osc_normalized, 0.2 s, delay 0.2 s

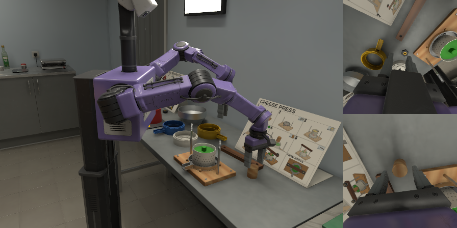R 590 -12 70, 0 0 -100, -81 -59 0, 66. L 462 238 197, 0 0 -100, -48 -87 0, 36. Base. Camera 354 -1029 620, -12 94 -32, 99 13 1

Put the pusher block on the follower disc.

[0.000, 0.000, -0.045, 0.000, 0.000, 0.000, -0.40, 0.000, 0.000, 0.000, 0.000, 0.000, 0.000, 0.23, 0.000, 0.000, 0.000]
